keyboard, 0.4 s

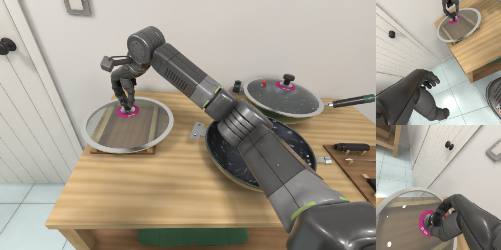R -181 338 520, 0 100 0, -79 0 62, 35, tips 20 22 125, 18 73 125, 2 70 125, -10 41 63, -22 41 57. L -387 259 106, 5 96 -26, 16 -26 -95, 67, tips 15 -6 124, 21 -88 126, 4 -87 125, -12 -88 122, -27 -87 110. Base. Head -30 33. Camera 460, 4 64 77, 100 -7 0

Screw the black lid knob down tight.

R> z7 thumb 3 -15 2 index 0 11 1 middle -5 9 2 L> x1
